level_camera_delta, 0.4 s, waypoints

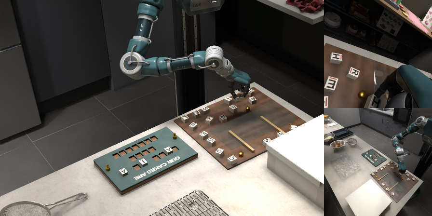R 233 1173 1756, 1 100 -1, 99 -1 13, 12, tips 15 27 124, 15 65 125, 7 43 65, -10 41 57, -22 41 52. Base. Camera 1268, -4 57 82, 100 7 0

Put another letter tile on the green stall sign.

R413501446500531499488t501513496i502488496m500501498r500500499l500500500 B500500500
